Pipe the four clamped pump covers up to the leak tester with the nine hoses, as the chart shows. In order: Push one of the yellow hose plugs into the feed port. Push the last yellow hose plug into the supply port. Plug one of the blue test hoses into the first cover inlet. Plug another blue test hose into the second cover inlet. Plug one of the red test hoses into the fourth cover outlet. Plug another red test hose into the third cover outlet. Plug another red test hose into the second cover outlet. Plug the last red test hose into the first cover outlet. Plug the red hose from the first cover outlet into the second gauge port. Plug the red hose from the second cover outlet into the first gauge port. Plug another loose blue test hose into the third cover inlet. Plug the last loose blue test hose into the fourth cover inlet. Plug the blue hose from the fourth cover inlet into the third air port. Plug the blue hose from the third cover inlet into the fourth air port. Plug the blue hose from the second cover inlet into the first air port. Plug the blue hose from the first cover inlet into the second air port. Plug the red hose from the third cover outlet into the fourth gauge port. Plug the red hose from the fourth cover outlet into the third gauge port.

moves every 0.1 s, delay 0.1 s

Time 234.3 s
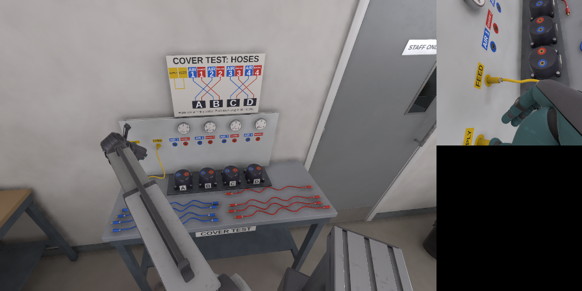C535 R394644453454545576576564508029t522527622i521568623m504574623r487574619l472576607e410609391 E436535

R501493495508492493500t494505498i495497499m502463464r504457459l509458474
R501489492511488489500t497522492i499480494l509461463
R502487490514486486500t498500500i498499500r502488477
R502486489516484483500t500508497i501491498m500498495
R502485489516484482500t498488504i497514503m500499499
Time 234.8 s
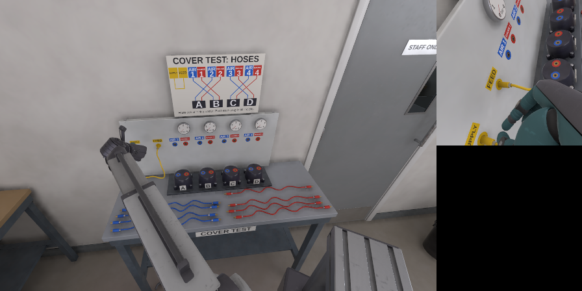C535 R395640451448541575582549530000t517540618i518556620m506537588r491532579l481533576e413611383 E436535

R504488490516484481500i499506501
R507494491516484479500
R513501492515484476500
R517506493514485474500t500499500
R519509494514486473500
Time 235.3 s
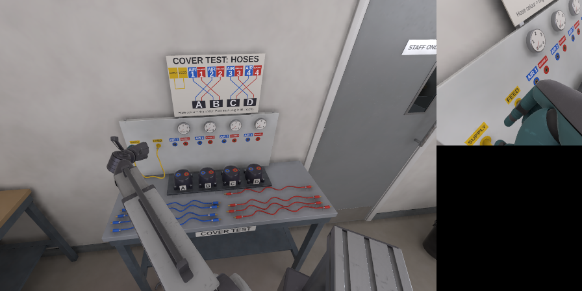C535 R398636445442542570578504562008t515529622i515566623m506536587r491531578l481532571e422618372 E436535

R519510495513486473500
R518510495512486472500
R518510496512486471500
R516510497511487471500
R515510500511487471500
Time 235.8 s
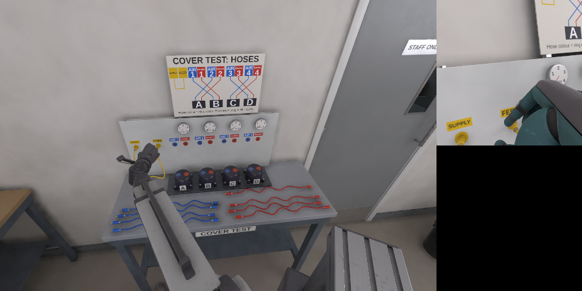C535 R409641442449555567548454575008t515529622i515566623m506536587r491531578l481532571e437628367 E436535

R518510507510485472500
R519509512509485475500
R513505510505490484500
hold
R500500501
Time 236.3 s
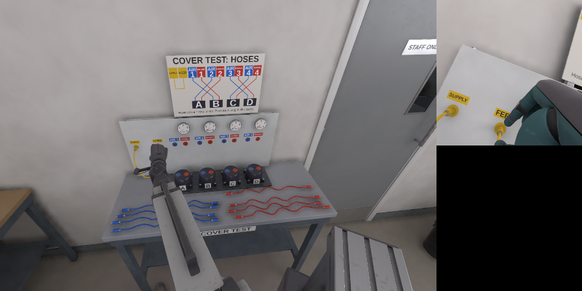C535 R418646445460564565503430571008t515529622i515566623m506536587r491531578l481532571e451632371 E436535

hold
hold
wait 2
R498500500
hold
R498500501
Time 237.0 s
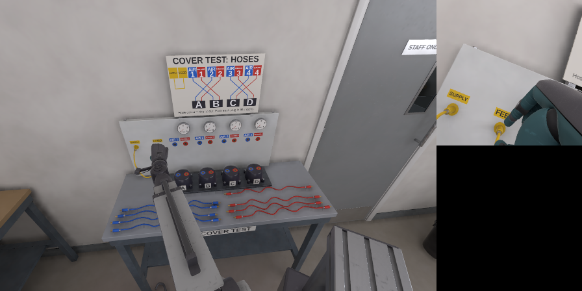C535 R418646445460565565503430571008t515529622i515566623m506536587r491531578l481532571e451632371 E436535

hold
hold
R499500500
R501501501500499500500
R508506505500496499500
R518514510498492497500
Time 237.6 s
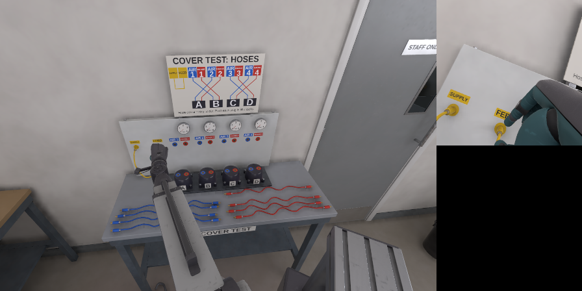C535 R418646445460565565503430571008t515529622i515566623m506536587r491531578l481532571e451632372 E436535

R525520512497489496500
R523518509497490497500
R513511504
R504504501499498499500
hold
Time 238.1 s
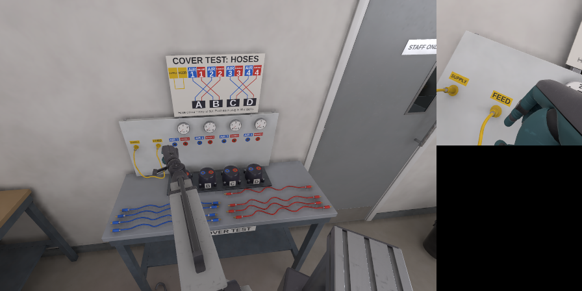C535 R427653449454568557490432573008t515529622i515566623m506536587r491531578l481532571e464635378 E436535

hold
R500502500500499498500
R509509500503493489500
R519516501506486479500
R524516500507483473500
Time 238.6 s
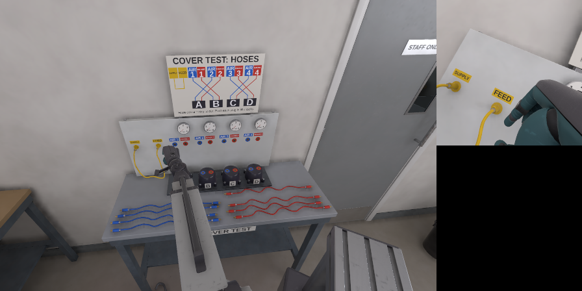C535 R430655449457571556481433571008t515529622i515566623m506536587r491531578l481532571e467635379 E436535

R523512497508483471500
R521509495508484471500
R520509493508484471500
R519508491507483471500
R520508489506482471500
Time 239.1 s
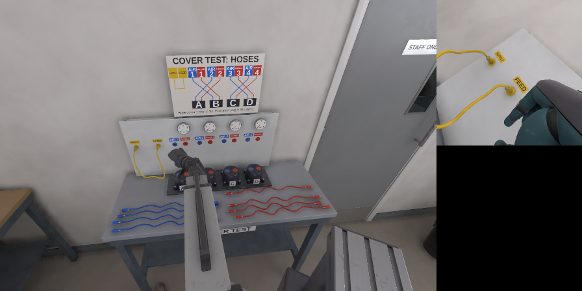C535 R441661447476579556435444551008t515529622i515566623m506536587r491531578l481532571e479633383 E436535

R520508488505482471500
R520508486504482471500
R519508484502481472500
R519509482501481472500
R519509480500480472500
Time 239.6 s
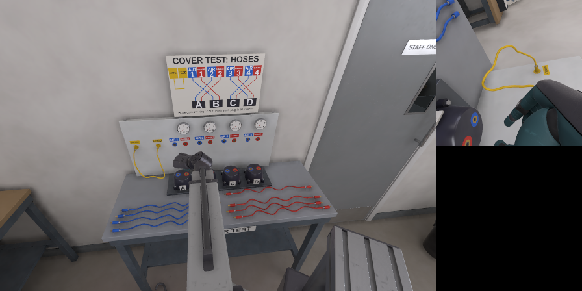C535 R453666441499579561403484519008t515529622i515566623m506536587r491531578l481532571e484626383 E436535

R519510478499480472500
R519509477497480473500
R519510476496479473500
R519510476494479474500
R519510478492479474500
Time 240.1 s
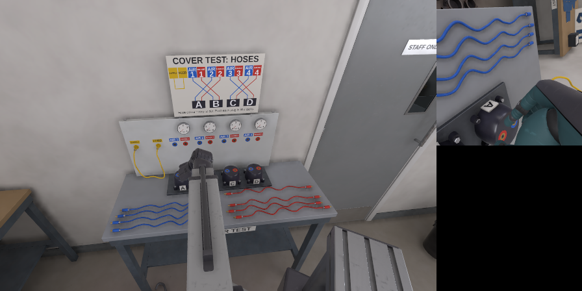C535 R466671428516576563410537478008t515529622i515566623m506536587r491531578l481532571e484621380 E436535

R519510482490479474500
R519511486489480475500
R518511489487480475500
R517511492485481476500
R514512495483482477500
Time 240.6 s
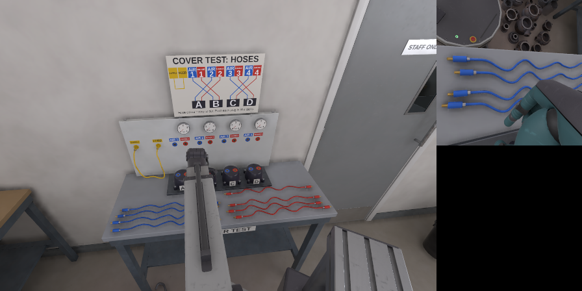C535 R478677418527576559450563441008t515529622i515566623m506536587r491531578l481532571e479621383 E436535

R510514497482483478500
R504516500482484480500
R499518501482485481500
R496520502481486482500
R496520502480487483500
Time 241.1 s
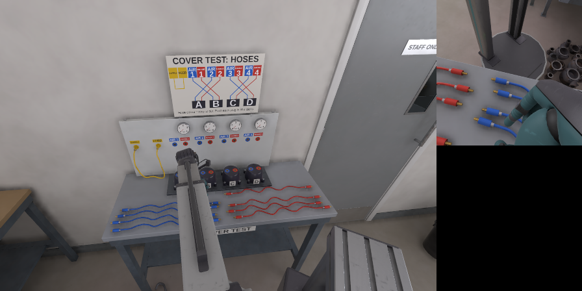C535 R484683416539580546492553416008t515529622i515566623m506536587r491531578l481532571e467630395 E436535

R496519502480489483500
R496518502482490484500
R497514502486493488500
R498510501490495491500
R499506500494498495500
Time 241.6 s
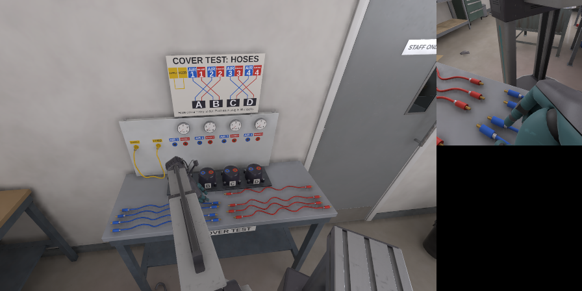C535 R483694417556578528524517404008t515529622i515566623m506536587r491531578l481532571e453647406 E436535

hold
hold
hold
R501509504499500499500
R502518507498501498500
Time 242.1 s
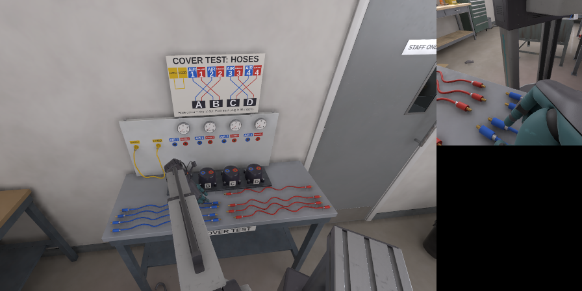C535 R483695416558577525526511404008t515529622i515566623m506536587r491531578l481532571e452650407 E436535

R502520506498501498500
R500516503498501499500
R499513502498501499500
R499511503
R499506507
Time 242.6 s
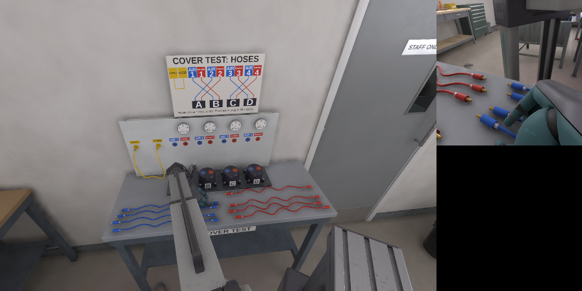C535 R484704419561576521525507403008t515529622i515566623m506536587r491531578l481532571e452659412 E436535

R499502511
R499500514i499501500
R499500514
R498500509
R499501504500500500500
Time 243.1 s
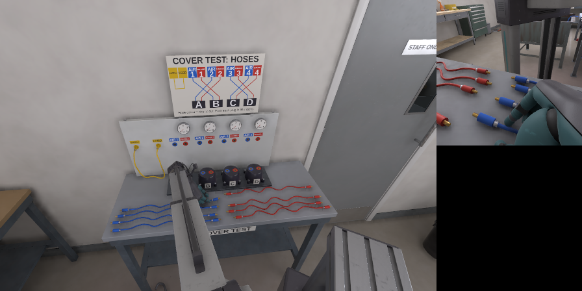C535 R484705424561576521525506403008t515529622i515567623m506536587r491531578l481532571e451661417 E436535

hold
R499500500
hold
hold
hold
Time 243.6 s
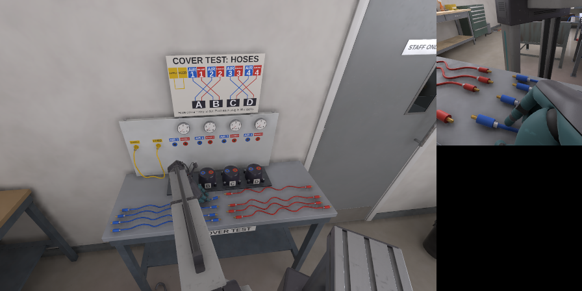C535 R484705425561576520525506403008t515529622i515567623m506536587r491531578l481532571e451661418 E436535

R499494500501500501500
R499486499502499501500
R498481496502498501500
R497481493501497501500
R496483491501497501500
